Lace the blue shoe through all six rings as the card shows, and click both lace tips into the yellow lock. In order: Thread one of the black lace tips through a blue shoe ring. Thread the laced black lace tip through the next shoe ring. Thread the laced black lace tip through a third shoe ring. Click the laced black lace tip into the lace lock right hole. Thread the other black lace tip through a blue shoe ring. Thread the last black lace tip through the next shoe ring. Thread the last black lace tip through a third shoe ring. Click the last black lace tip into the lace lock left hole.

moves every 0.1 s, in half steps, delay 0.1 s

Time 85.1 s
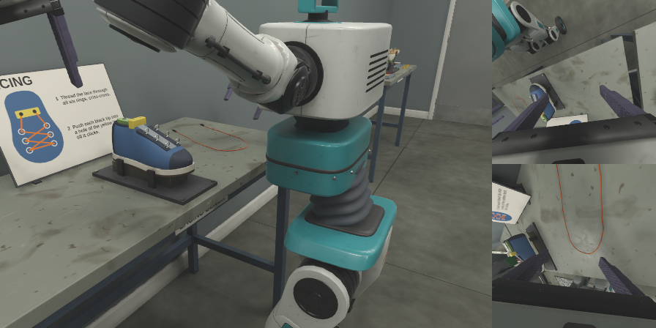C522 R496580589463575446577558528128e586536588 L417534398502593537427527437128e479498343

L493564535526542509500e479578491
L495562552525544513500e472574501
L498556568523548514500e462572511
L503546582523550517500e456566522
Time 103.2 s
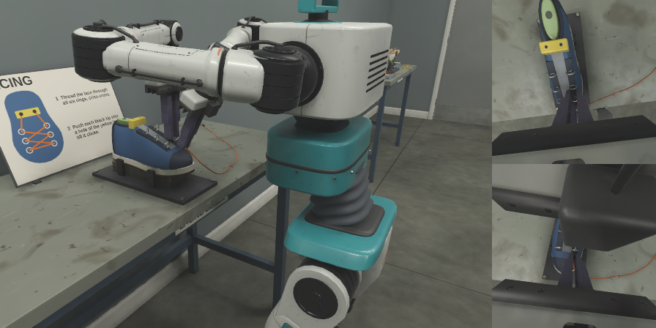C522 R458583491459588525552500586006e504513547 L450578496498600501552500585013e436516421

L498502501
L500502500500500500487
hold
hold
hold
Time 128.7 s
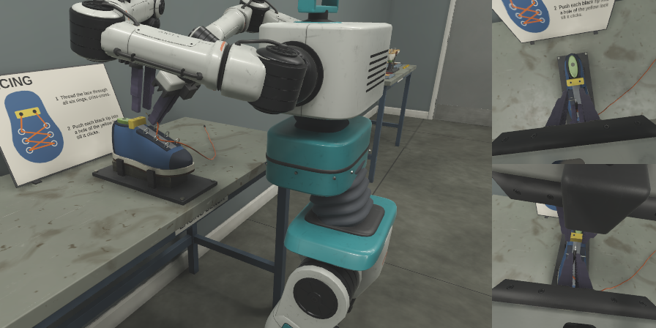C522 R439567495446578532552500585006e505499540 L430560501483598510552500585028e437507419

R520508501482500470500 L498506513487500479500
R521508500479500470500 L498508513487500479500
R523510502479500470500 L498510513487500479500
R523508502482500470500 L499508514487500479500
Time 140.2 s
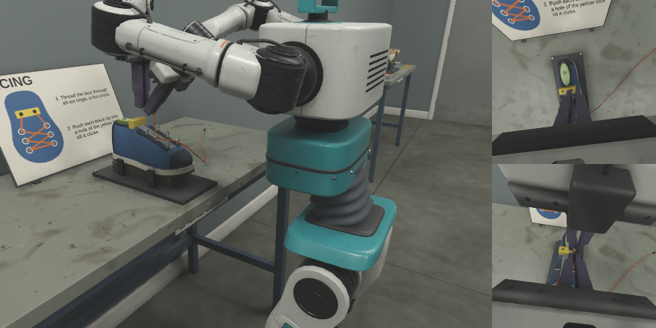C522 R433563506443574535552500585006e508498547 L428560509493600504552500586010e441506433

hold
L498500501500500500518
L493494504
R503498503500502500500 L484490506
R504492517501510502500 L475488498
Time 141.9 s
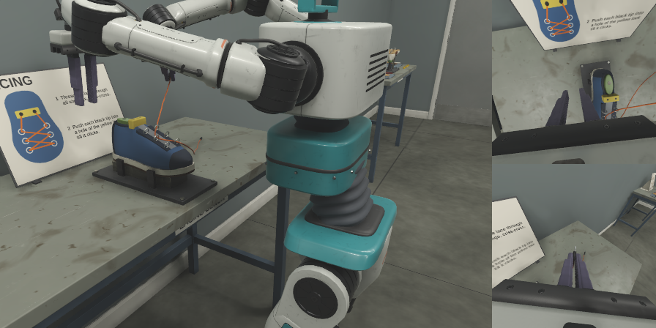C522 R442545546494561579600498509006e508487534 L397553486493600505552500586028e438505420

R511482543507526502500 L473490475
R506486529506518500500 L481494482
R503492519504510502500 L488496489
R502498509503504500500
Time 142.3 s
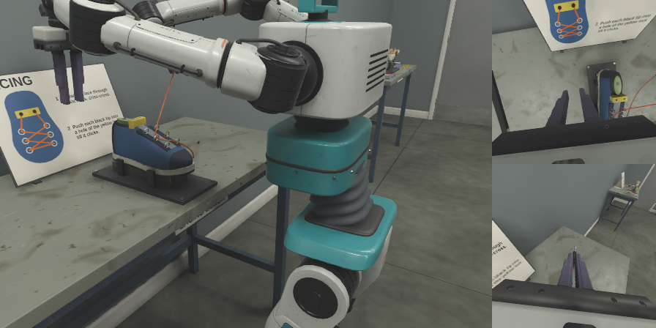C522 R444541554509558581599499490006e506490532 L392551481493600505552500586028e438504418

hold
R500498500500500500500
hold
hold
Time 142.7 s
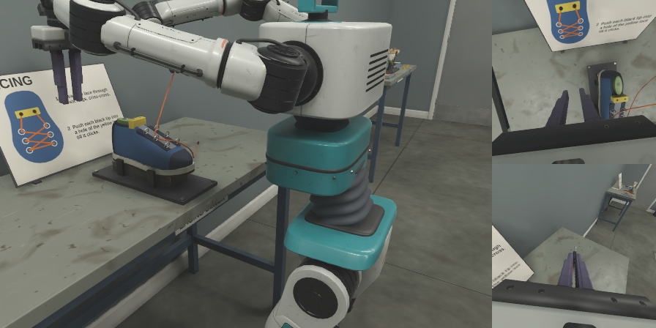C522 R444541555509557581599500489006e505490532 L392551481492600505552500586028e438504418

hold
R499502498497504503500
R498504494494508505500
R498508489487512509500
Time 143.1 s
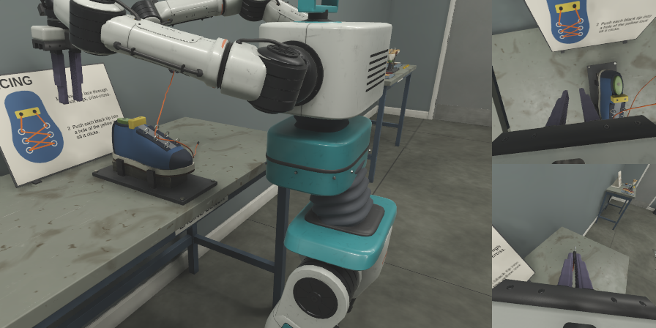C522 R444541554510559580599501487006e505490532 L392551481492600505552500586028e438504418

R498512483482518513500
R497514479473524518500
R495518470469530522500
R495520467464536526500
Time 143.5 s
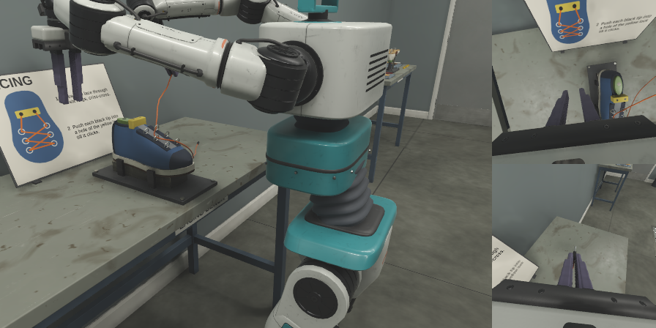C522 R444543550514572568595508471006e504492531 L392551481492600505552500586028e438504418

R494522463460538527500
R494524463457540529500
R494524463457540529500
R494522463458540528500
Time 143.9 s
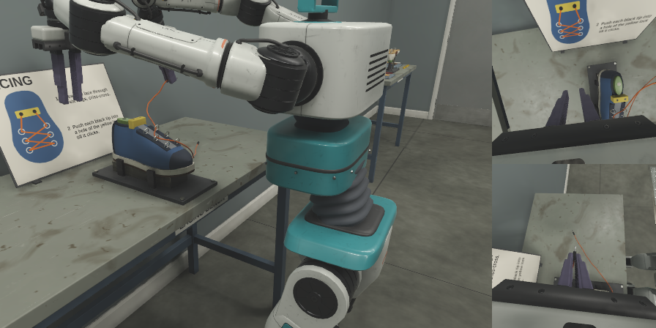C522 R443548542513591538580513441006e505494536 L392551481492600505552500586028e438504418

R494522463458540528500
R493522461458538531500
R490518461462538536500
R483512459467534542500
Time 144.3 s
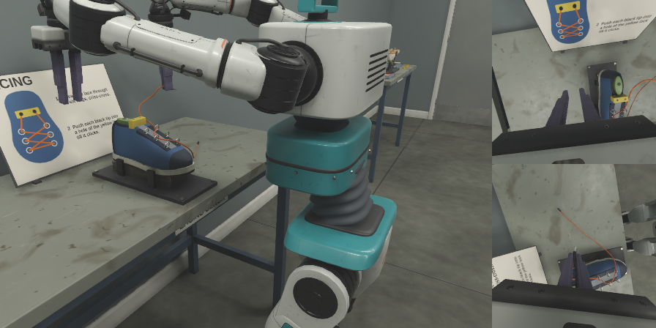C522 R441553534498600506557507418006e512496551 L392551481492600505552500586028e438504418

R476506457472532548500
R472498455478528554500e562506563
R471494457483526557500e557500548
R468492457486526557500
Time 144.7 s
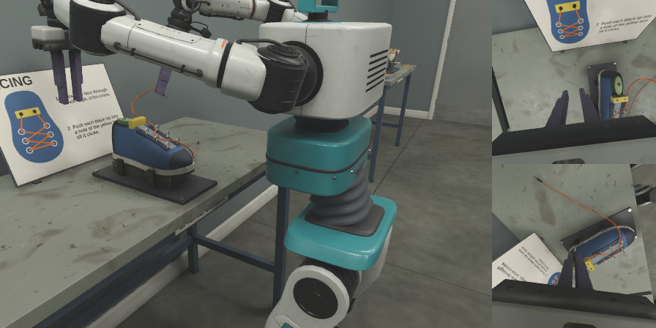C522 R436554524461592493534507406006e524498567 L392551481492600505552500586028e438504418

R468494454486526557500
R469494455487526556500
R471494457486524554500
R474494461487520549500
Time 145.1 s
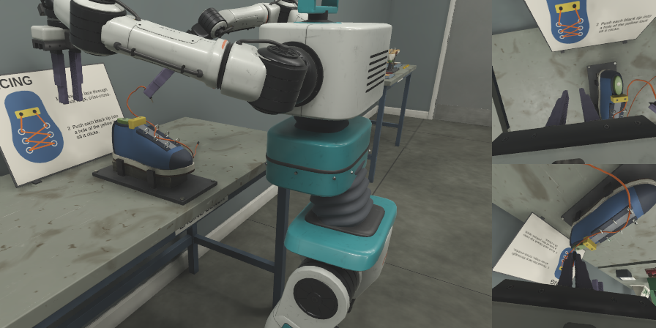C522 R429552515426567496511507401006e531498572 L392551481492600505552500586028e438504418

R478496469490518540500 L500500500
R482506479492514531500
R487518485494508521500
R493526492498504510500
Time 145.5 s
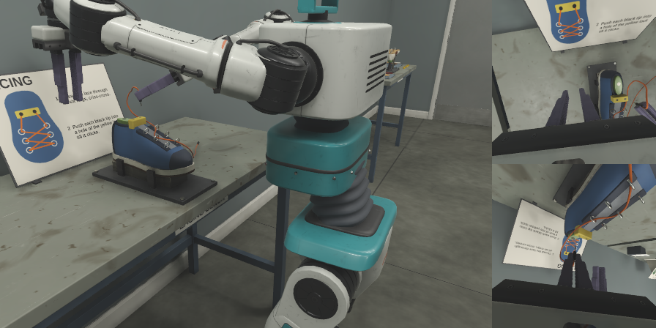C522 R425553509411545501499500400006e525508571 L392551481492600505552500586028e438504418

R499526498
R500516500
R501506502
R498502501
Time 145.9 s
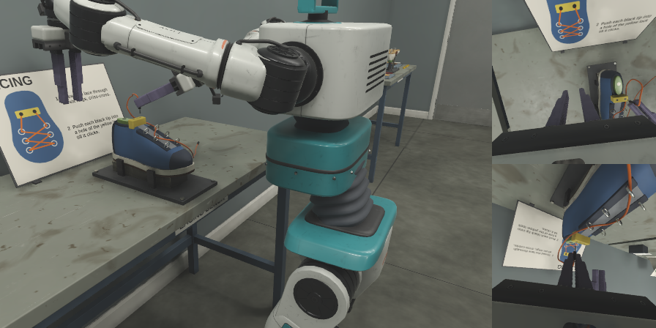C522 R425557508410543502498500400006e522514571 L392551481492600505552500586028e438504418

R498502501
hold
hold
hold
R500504500500500506500
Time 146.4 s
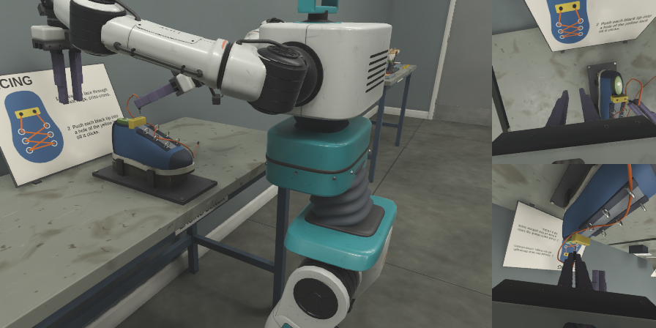C522 R425558508410543502498500400006e522514571 L392551481492600505552500586028e438504418

R502508499499500508500
R503510500501500507500
R502510499501500507500
R502512499
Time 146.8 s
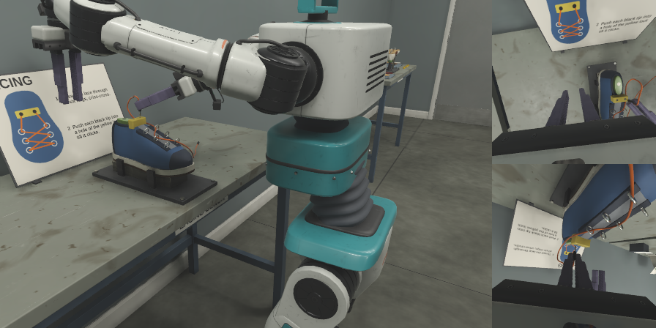C522 R425559508408538502498500400006e522517571 L392551481492600505552500586028e438504418

R502512499
hold
R498506501
hold
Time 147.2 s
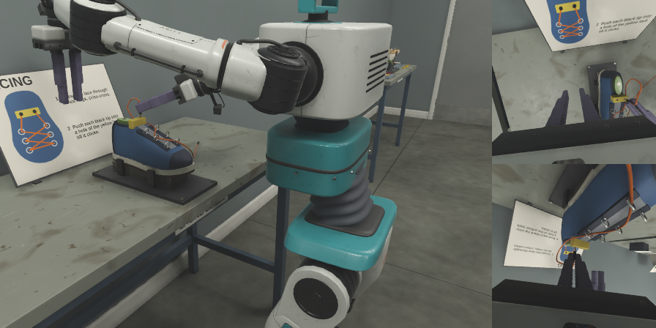C522 R425561508407537502498500400006e522520572 L392551481492600505552500586028e438504418

R498504501
Re497490497
R498508501e495476494
R499512498e490458485
R499518493e481422466
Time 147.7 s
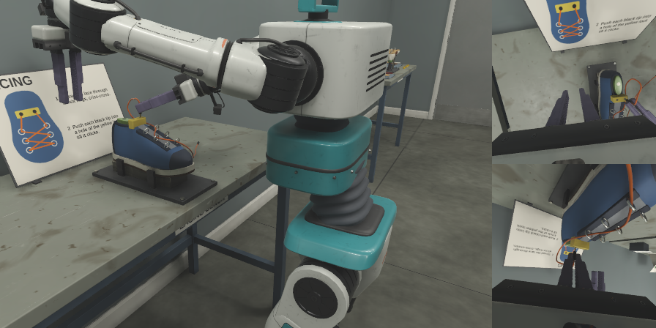C522 R425561508407536502498500400006e522517571 L392551481492600505552500586028e438504418

R499516498500500497500e481396450
R498516501e490426464
hold
hold
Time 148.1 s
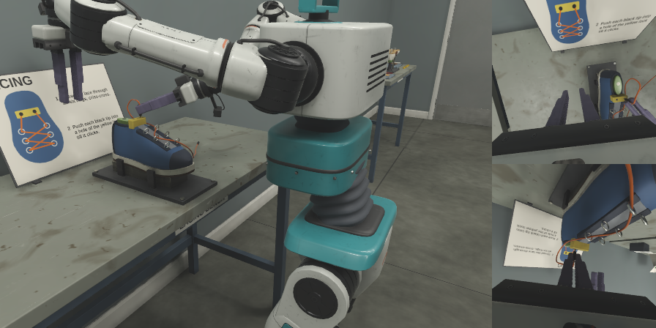C522 R425562508407536502498500400006e519501564 L392550481492600505552500586028e438504418

hold
hold
R498514501500508494500
R497514503499516493500
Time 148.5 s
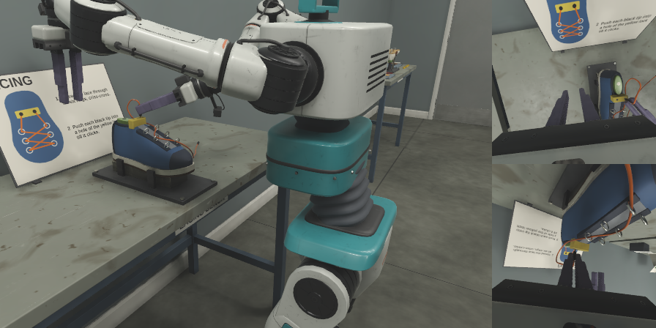C522 R425562508407536503497500400006e519500564 L392551481492600505552500586028e438504418

R497516503499520493500
R497516503499518496500
R498516501500514497500
R498518501500510497500
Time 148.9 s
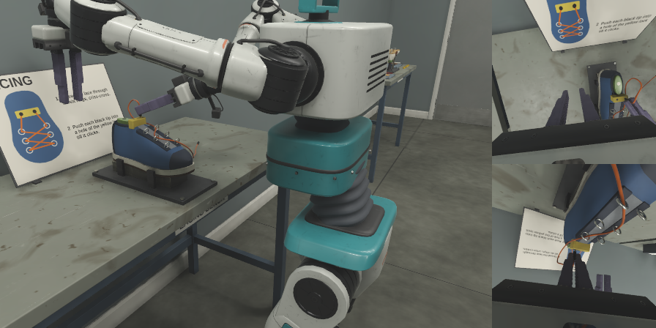C522 R425562508409538515483500401006e514500558 L392550481492600505552500586028e438504418

R498522501499506496500
R498524501e493502492
R498520501e497502497
R498524501e497508500
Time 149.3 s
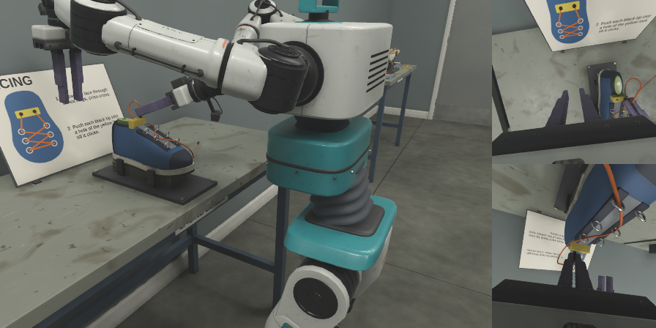C522 R425563508409537519480500402006e512501555 L392550481492600505552500586028e438504418

R498526501
R498528501
hold
hold
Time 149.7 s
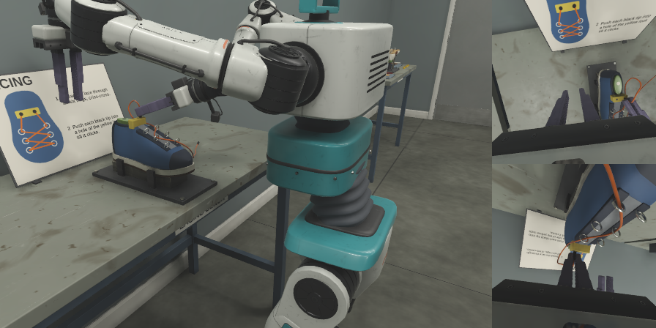C522 R425564508409536519480500402006e512501555 L392550481492600505552500586028e438504418

R498524501
R498520501
R498514501
R498510501
hold
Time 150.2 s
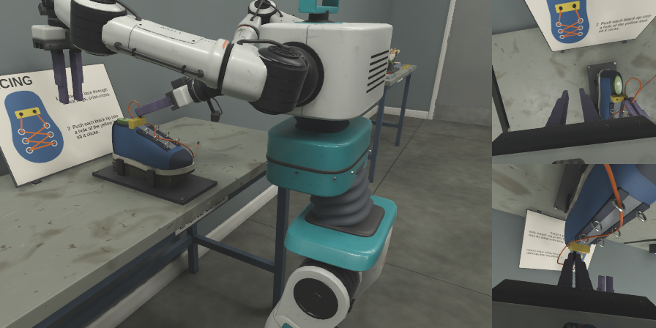C522 R425564508409537519480500402006e512501555 L392551481492600505552500586028e438504418

hold
R498512501
R498514501500500497510
R498514501500500497506
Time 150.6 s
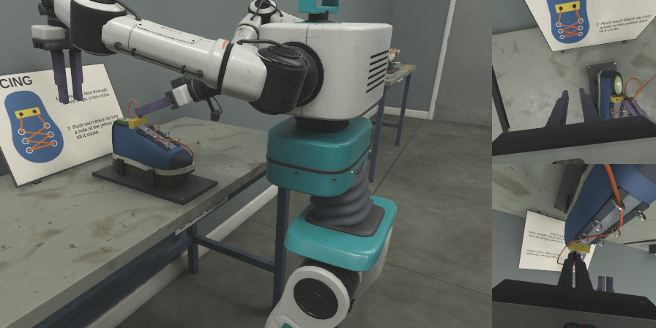C522 R425564508409538519480500402006e512501555 L392550481492600505552500586028e438504418

hold
hold
hold
hold
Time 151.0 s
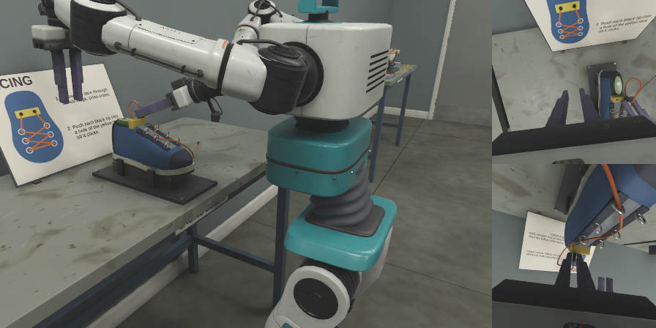C522 R425565508410538519480501402012e512501555 L392551481492600505552500586028e438504418

R500506500
R509502498
R519498497
R535494501502496493500
R545494509506494489500e525468513 L504500499
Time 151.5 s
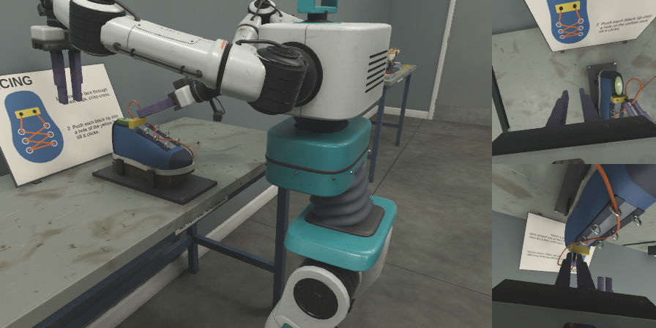C522 R428564508410539519480501402012e512501556 L392551481492600505552500586028e438504418

R543506526516490481500e534458518 L507500499
R538520541523484475500e545460527 L507502499
R539528554526480469500e555458529 L510502499
R540534558528478465500e556454525 L514502498
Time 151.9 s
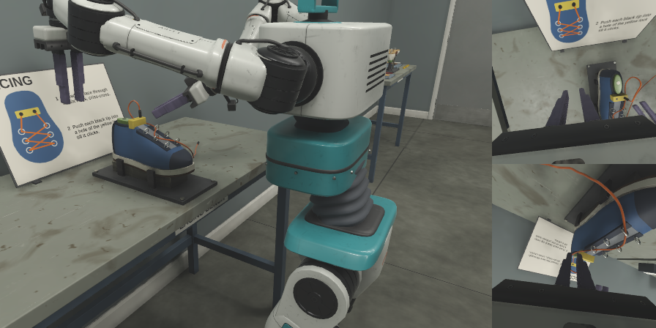C522 R437567515415550516491516402012e520493560 L393551481492600505552500586028e438504417

R537534561527476464500e554462522 L517500496
R534536561527474464528e552482529 L519502494
R527540561525472465500e544500533 L523502496
R521544561524470463500e533510529 L527502498
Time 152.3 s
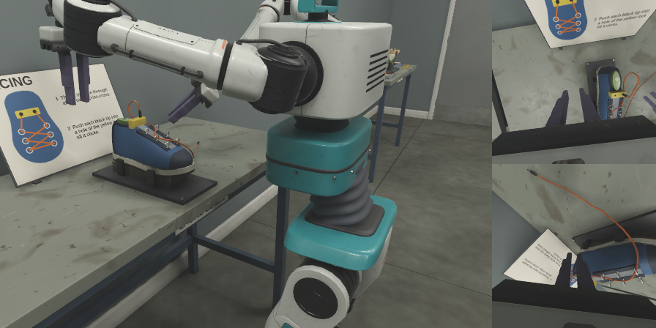C522 R445574528428568513516535408012e532486566 L397551480492600505552500586028e437504414

R517544562522466465500e527512525 L531502497
R514544562521466466500e520518523 L532504494
R511542562519464467500e512528524 L532504494
R511544562518462466500e505540524 L533504495
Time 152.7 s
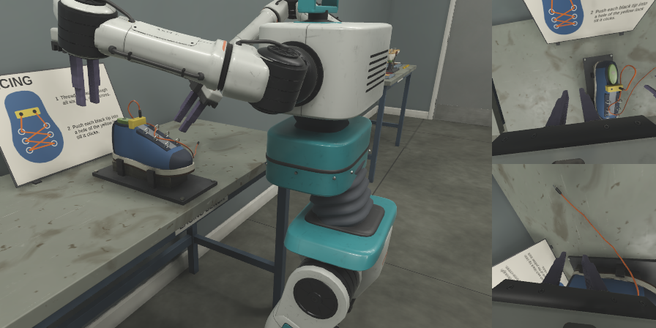C522 R448584541444582510547541422040e538489572 L404552479492600505552500586028e437505410

R511544562515462466500e501552526 L533502495
R513542560514460467500e498556523 L533502495
R513540560512458468500e493546514 L532502494
R514536562509458468500 L532504494
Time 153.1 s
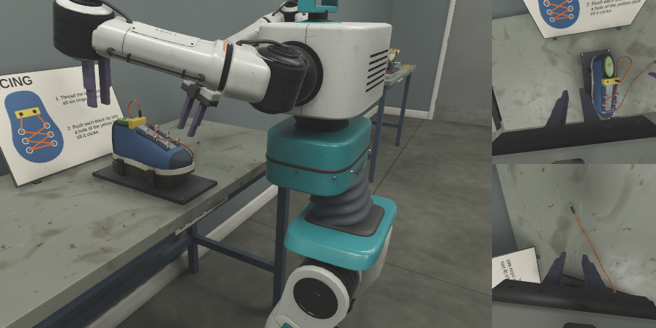C522 R450593555464593506576533445040e539500578 L411552478492600505552500586028e437505406

R515530563506458471500 L532504494
R519528565505458472500 L532504494
R521524564502458472500 L533502495499502498500
R520520560501462473500 L530502495
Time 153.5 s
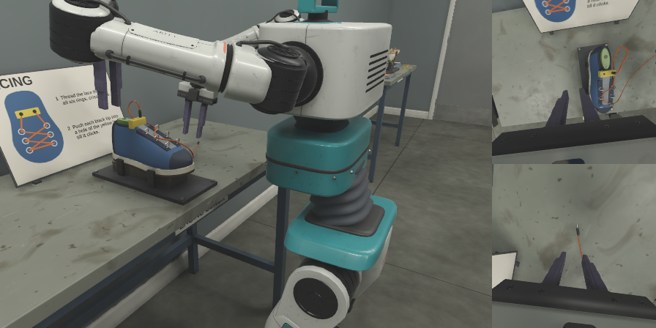C522 R454599569485599501595515473040e535507579 L418553477492600505552500586028e437505403

R516514549502468477500 L523504496e502494490
R514512538501474483500 L519502497
R509508526501482489500 L514500498
R506506516502490493500 L507500499
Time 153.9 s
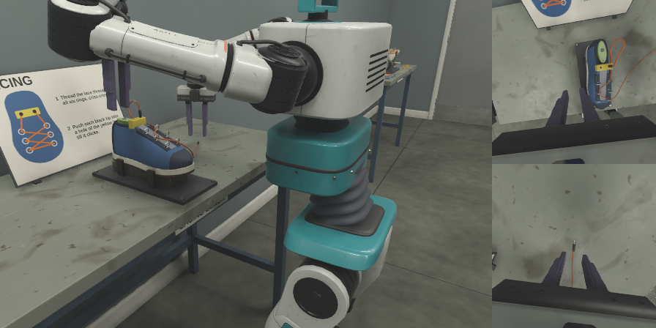C522 R457602579500600499600500495040e530513576 L423553476492600504552500585028e437505401

R501502507
L502500499
hold
hold
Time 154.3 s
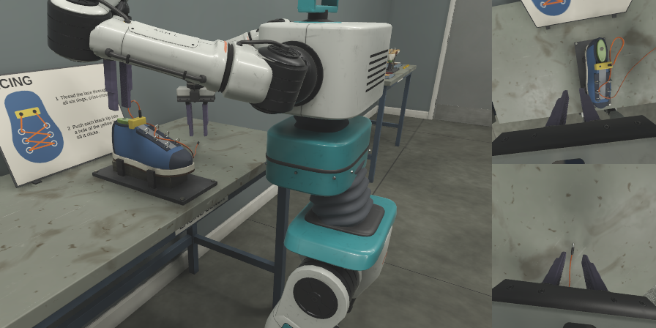C522 R457603580502600500600498498040e528514575 L424553476492600504552500585028e437505401

hold
R500512500500498500478
R500526500
R500536497500498500500
R499540496500498500500
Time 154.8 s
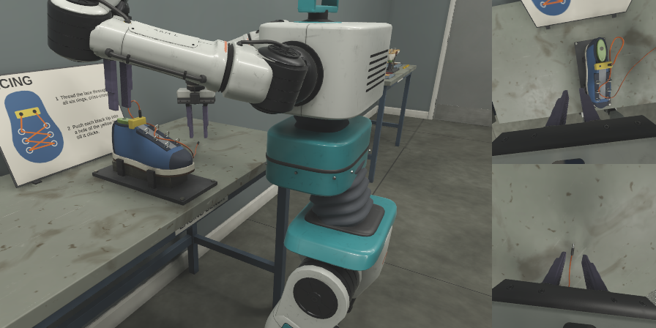C522 R457605580502600500600498498040e528516575 L424553476493600504552500585028e437505401

R499534498500498500500
R500524500
R500512500
hold
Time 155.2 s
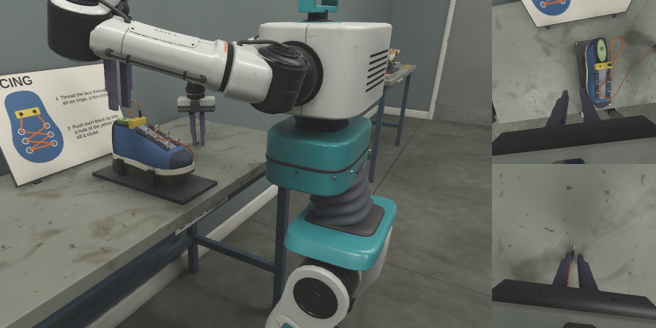C522 R457612579502600500600498500018e527519575 L424553476493600504552500585028e437505401

hold
R500508500500500500482
hold
hold
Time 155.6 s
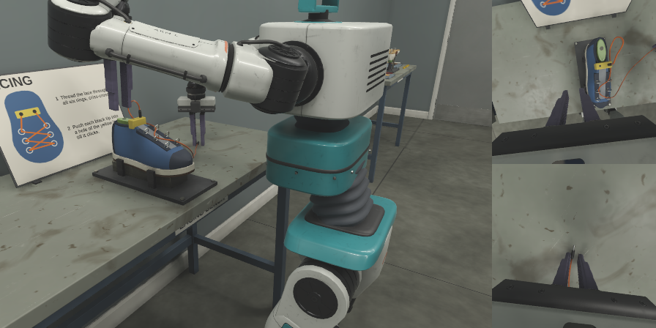C522 R457612579501600500600499500018e527519575 L424553476492600504553500585028e437505401

hold
R504508499
hold
hold
hold
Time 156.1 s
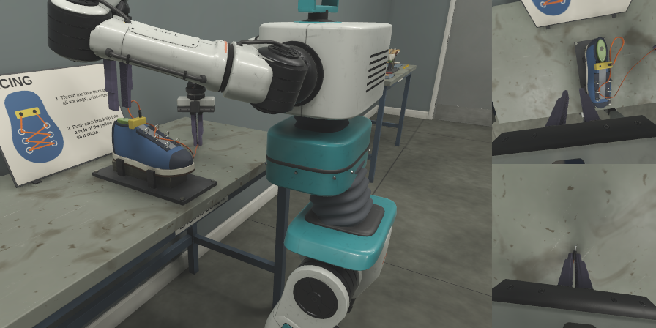C522 R457612579501600500600499499006e527519575 L424553476493600504552500585028e437505401

R504496499
R504482499
R502452496499498498500
R504430483500494500500 L501500502
R512430450500486500500e518446503 L504502502499500498500
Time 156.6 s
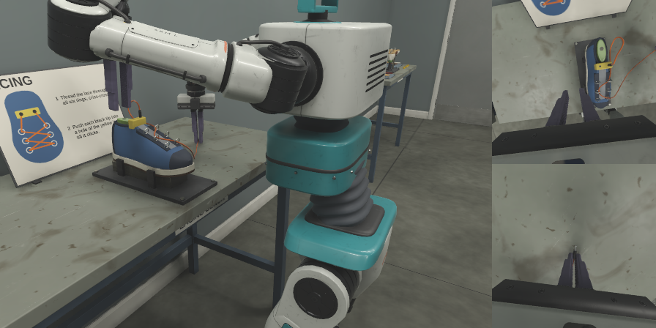C522 R457607579502600500600498500006e528517576 L424553476493600504552500585028e437505401

R519440418500478500500 L505506503
R524448400502472499500 L507506505499500496500
R526452393499470498500 L509508508498500494500
R526454393499472498500 L511508509496500495500
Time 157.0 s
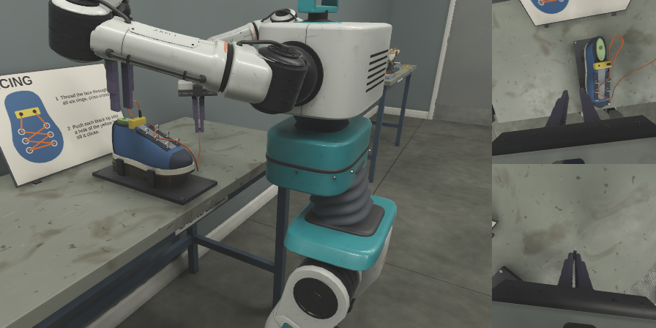C522 R461594564501600501599499515006e532506576 L425554477494600504552500585028e437505402

R526456398499474498500 L511510509495500494500
R523458404500474500500 L512510511496500493500
R521462408500474500500e490468479 L515512511496500493500
R523460404499474498500e485466473 L519514516495500491500
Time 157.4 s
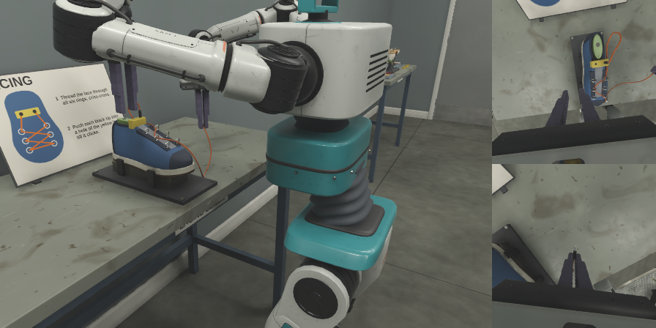C522 R467584542500600502594499535006e532498573 L427556479499600500552500585028e437506406

R526456396499472498500e481466469 L521518519492500488500
R525456391500470500500e476468463 L525522520491500487500
R518462389500468500500e468472457 L527524522491500487500
R504476391499468498500e454484447 L524524522492500488500
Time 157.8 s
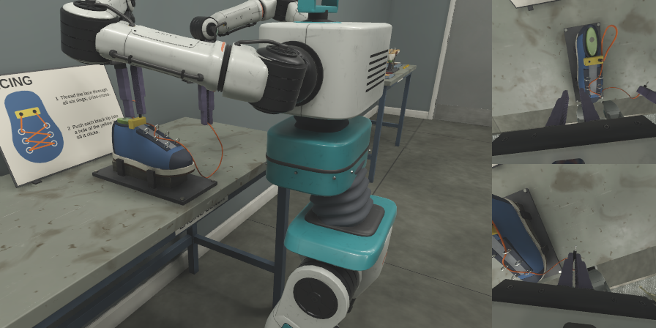C522 R472575520500600503584499554006e528491566 L432560483508600495553500585028e437507413

R489494393497470497500e443498441 L521524519494500490500
R473512402496472498500e438514437 L516524513496500493500
R461524409496472498500e438524435 L511522509498500494500
R454530416496472498500e441532432 L509522508498498494500
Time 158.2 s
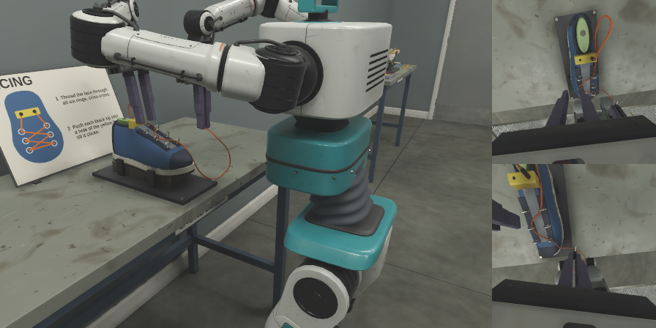C522 R471573497501600502569498572006e516490553 L436565487515598490553500585028e437510420

R453532421496476498500e448536434 L508522506
R460528439496480498500e460532445 L507516505497500497500
R467522459496486498500 L505510503
R474514485 L503506503
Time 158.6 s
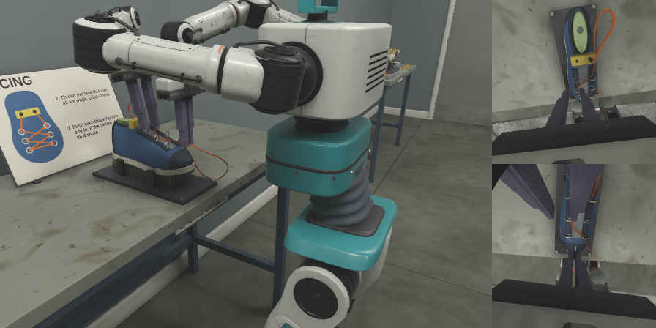C522 R462579480504600500555498584006e505497538 L438570488519598488552500585028e437512422

R481508503497498500500
R490502506
R497500505
hold
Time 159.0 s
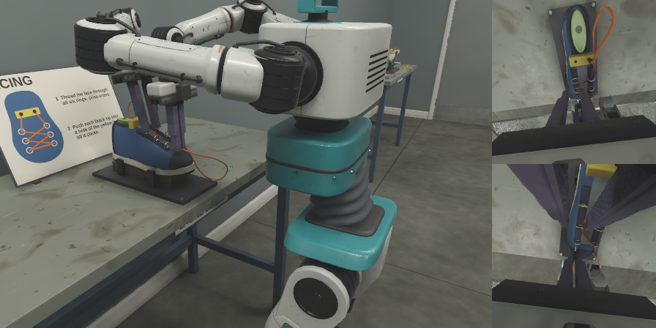C522 R458581479505600498552499585006e503500536 L438570489519597488552500585028e437513423

hold
hold
hold
hold
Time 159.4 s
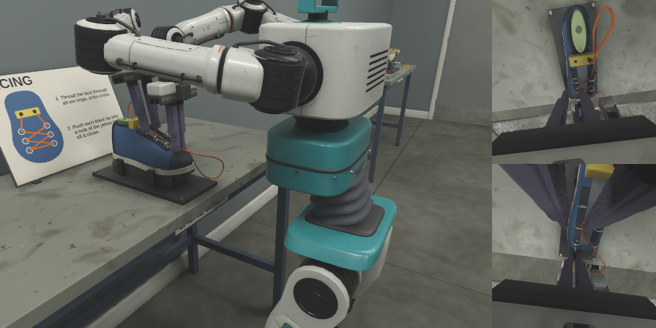C522 R458581479505600498552499585006e503500536 L438570489519597488552500585028e437513423

hold
hold
hold
hold
